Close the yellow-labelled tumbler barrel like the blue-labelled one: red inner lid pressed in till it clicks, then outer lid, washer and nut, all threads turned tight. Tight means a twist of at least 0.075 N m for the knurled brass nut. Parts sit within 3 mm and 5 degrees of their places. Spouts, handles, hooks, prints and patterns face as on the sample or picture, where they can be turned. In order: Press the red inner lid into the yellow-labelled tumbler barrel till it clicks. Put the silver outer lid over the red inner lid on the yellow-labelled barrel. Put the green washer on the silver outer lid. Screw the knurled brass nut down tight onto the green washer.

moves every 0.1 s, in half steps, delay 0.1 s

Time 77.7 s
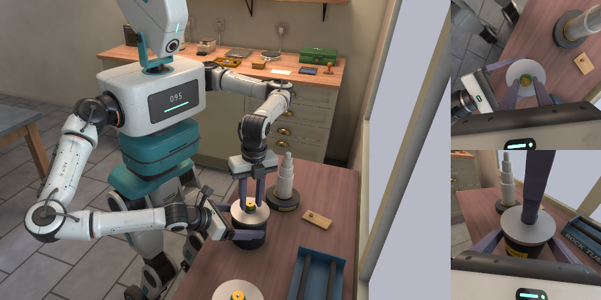C532 R521677429579547540545500411109e396634386 L519660427500600500595500531038e545600498

hold
hold
R500500500499498502519 L500476500500500500504
L502452501500500500510
L507442507497500498500
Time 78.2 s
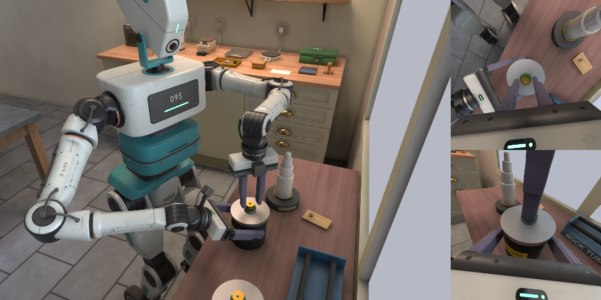C532 R521677429578547541546500411109e396634386 L519657427500600500595500531038e545599498

R496498499 L513442516491500496518
R481486492 L519452521481498492500
R465472480500500500500 L523462523475498490508
R446458472 L525466527472500488500
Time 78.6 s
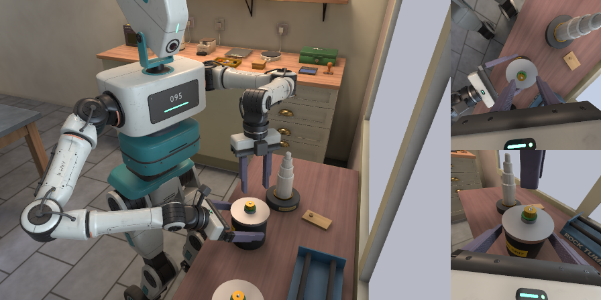C532 R519675427578547541546500411128e394633385 L523645431505599489595499532064e549593504

R435450467 L525466530472500488506
R435442467 L524468529475500487500
R443438470 L522472525480500491500
R457446477 L511484515489500495500
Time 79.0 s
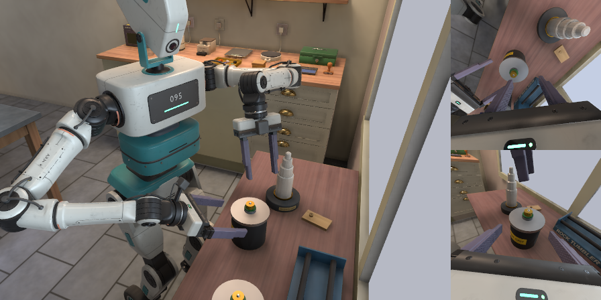C532 R505663420578547540546500411128e379624385 L528638437514594469595497532070e556591519

R472460485 L504496505497500498500
R486478492
hold
R500500500 L500500500
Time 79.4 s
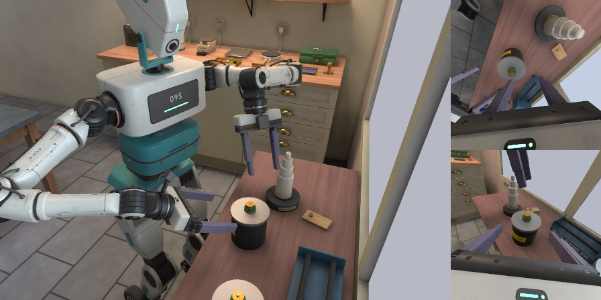C532 R499656417578547541546500411128e372618386 L529636438515593465595497532070e558591524

hold
hold
hold
hold
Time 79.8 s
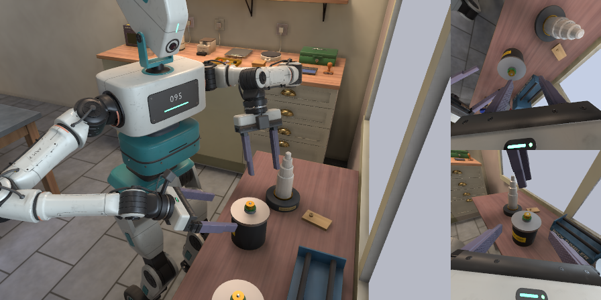C532 R499656417578547541546500411128e372618386 L529636438515593466595497532070e558591524

hold
hold
hold
hold
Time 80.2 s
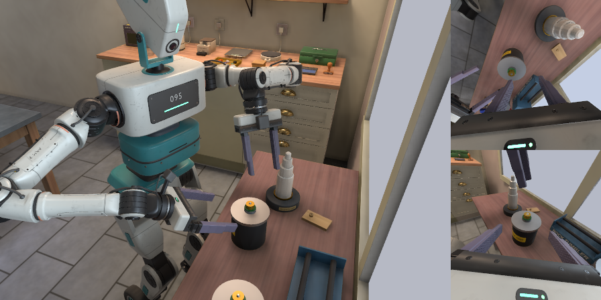C532 R499656417578547541546500411128e372618386 L529636438515593466595497532070e558591524

done
